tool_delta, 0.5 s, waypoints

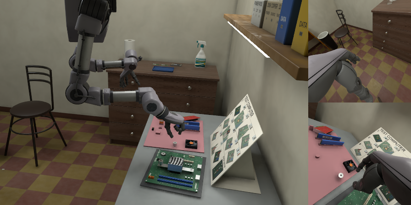R 130 615 1123, 17 98 2, 92 -17 34, 16, tips 15 24 124, 22 68 126, 5 44 74, -11 40 66, -27 37 60. L -121 574 1712, 38 92 7, 76 -27 -59, 96, tips 15 12 123, 26 -105 124, 5 -106 125, -16 -106 122, -40 -102 103. Base. Camera 713, 2 38 93, 100 -4 0

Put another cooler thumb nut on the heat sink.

R524518527518510455501t500499500i500500500m500500499r500500500l500501500 L500500500
